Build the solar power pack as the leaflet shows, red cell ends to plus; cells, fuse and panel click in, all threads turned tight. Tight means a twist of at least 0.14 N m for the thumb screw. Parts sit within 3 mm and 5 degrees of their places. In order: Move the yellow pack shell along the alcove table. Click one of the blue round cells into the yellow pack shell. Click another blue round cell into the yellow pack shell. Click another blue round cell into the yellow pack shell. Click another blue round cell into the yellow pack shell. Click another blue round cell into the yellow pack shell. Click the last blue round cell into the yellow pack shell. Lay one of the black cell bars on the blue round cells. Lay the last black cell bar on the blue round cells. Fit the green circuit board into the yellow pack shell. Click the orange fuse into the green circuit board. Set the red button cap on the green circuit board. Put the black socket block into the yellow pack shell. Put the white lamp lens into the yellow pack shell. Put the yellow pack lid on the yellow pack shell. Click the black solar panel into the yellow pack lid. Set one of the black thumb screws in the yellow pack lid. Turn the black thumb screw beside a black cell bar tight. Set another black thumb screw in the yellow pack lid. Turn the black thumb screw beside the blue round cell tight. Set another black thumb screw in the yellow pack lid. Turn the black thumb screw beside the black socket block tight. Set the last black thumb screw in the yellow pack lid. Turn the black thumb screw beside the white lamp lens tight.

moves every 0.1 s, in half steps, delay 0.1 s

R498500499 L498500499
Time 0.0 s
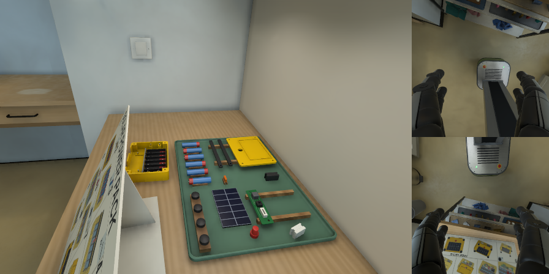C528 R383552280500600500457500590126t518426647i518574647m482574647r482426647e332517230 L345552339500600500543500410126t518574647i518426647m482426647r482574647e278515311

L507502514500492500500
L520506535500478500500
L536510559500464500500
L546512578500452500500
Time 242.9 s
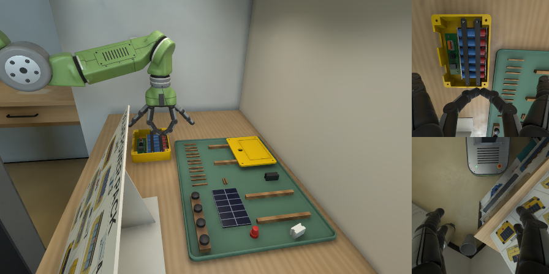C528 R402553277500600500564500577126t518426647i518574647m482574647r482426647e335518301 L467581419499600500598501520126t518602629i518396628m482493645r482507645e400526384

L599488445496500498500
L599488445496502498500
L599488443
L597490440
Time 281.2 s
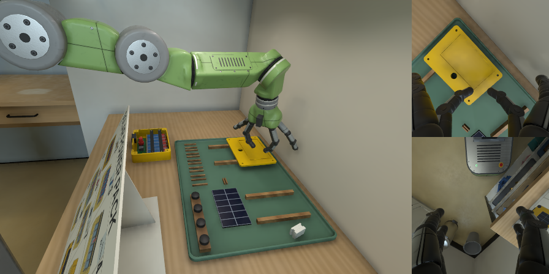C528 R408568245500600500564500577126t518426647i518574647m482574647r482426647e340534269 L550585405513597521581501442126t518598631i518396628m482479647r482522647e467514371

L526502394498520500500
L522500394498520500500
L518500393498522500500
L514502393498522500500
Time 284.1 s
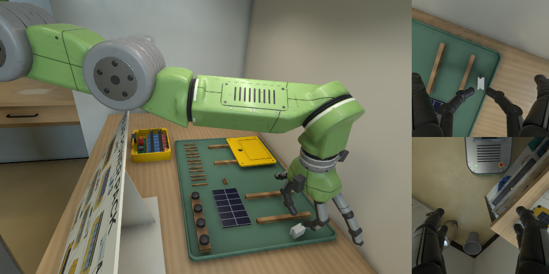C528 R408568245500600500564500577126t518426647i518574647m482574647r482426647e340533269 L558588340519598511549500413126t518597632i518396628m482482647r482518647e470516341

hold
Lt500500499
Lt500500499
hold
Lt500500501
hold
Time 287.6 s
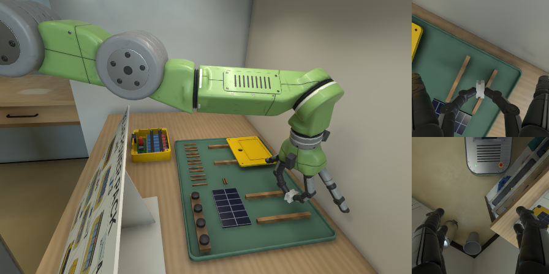C528 R408568245500600500564500577126t518426647i518574647m482574647r482426647e340533269 L558586360517598512559500419126t518602629i518396628m482487646r482513646e470514349

L484490607502478500500
L478490606502478500500
L476492606500480500500
L472494605500480500500
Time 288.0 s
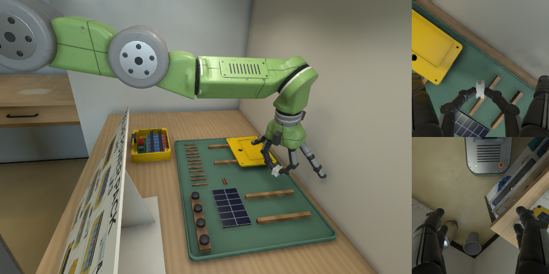C528 R408568245500600500564500577126t518426647i518574647m482574647r482426647e340533269 L555585383515598515571500430126t518602629i518396628m482487646r482513646e470513359

L468494605502480500500
L462496604502480500500
L458494602500478500500
L454496599500478500500
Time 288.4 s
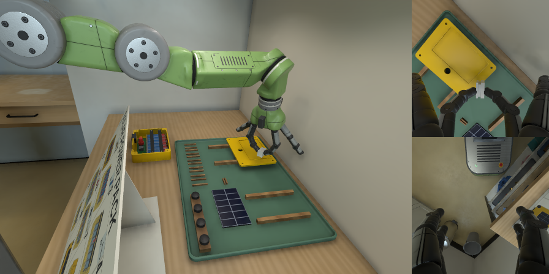C528 R408568245500600500564500577126t518426647i518574647m482574647r482426647e340533269 L548584406512598517581500441126t518602629i518396628m482487646r482513646e468513370

L453496597500480500500
L447498597502480500500
L439498592502480500500
L427500578500480500500
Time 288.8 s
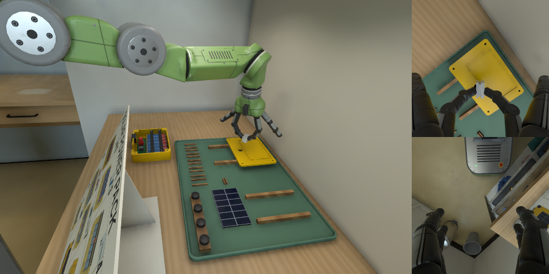C528 R408568245500600500564500577126t518426647i518574647m482574647r482426647e340533269 L540584424510598519588500452126t518602629i518396628m482487646r482513646e464513380

L416500567500478500500
L402500549502478500500
L396500532502480500500
L391502518500480500500
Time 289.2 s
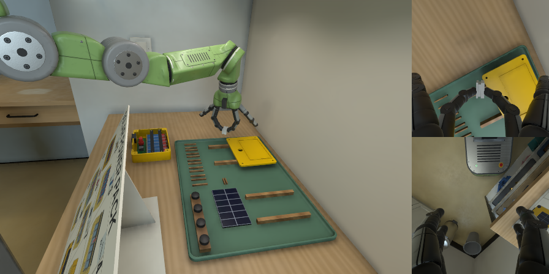C528 R408568245500600500564500577126t518426647i518574647m482574647r482426647e340533269 L520585439507598520595500468126t518602629i518396628m482487646r482513646e453521384

L388502507500480502500
L390504497500480502500
L390504490500478502500
L391504482500478502500
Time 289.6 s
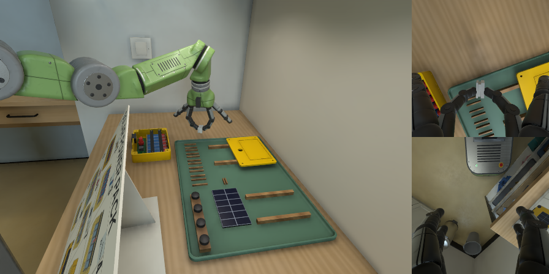C528 R408568245500600500564500577126t518426647i518574647m482574647r482426647e340533269 L497585441505598522598499482126t518602630i518396628m482487646r482513646e436532380

L392504476500480502500
L393504468500480504500
L396504462498478504500
L396504458498478502500
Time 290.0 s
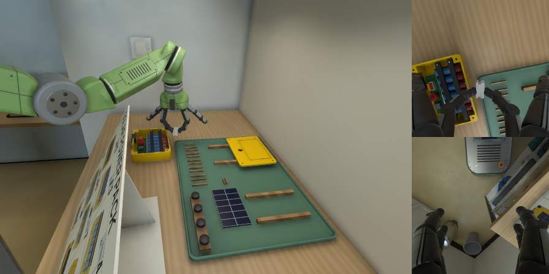C528 R408568245500600500564500577126t518426647i518574647m482574647r482426647e340533269 L474586435501597522600499497126t518602630i518396628m482487646r482513646e420539370

L399506452500478502500
L401506447500480502500
L406504445498480502500
L423504453498482504500
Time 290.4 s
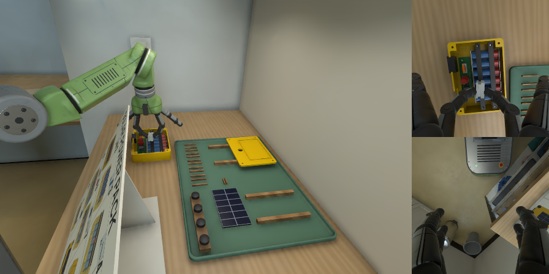C528 R408568245500600500564500577126t518426647i518574647m482574647r482426647e340533269 L453587425499598522599499512126t518602630i518396628m482487646r482513646e405543358

L442504463500486504500
L461504475500492502500
L478502485500496502500
L491500495
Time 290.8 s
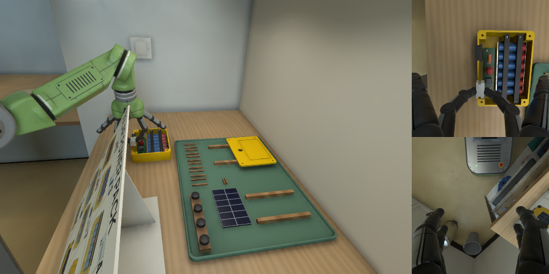C528 R408568245500600500564500577126t518426647i518574647m482574647r482426647e340533269 L442588418496598522598499521126t518602630i518396628m482487646r482513646e396543348

L496500498
hold
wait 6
L500500500
L500502500
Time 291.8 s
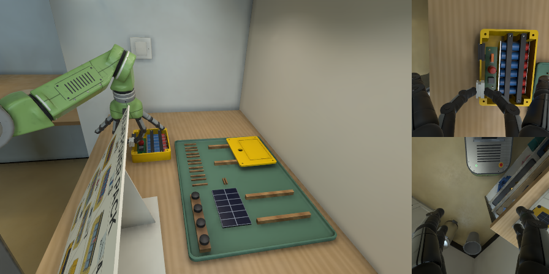C528 R408568245500600500564500577126t518426647i518574647m482574647r482426647e340533269 L442588418495598521598500521126t518602630i518396628m482487646r482513646e396543347

hold
hold
hold
L496498498507500493500
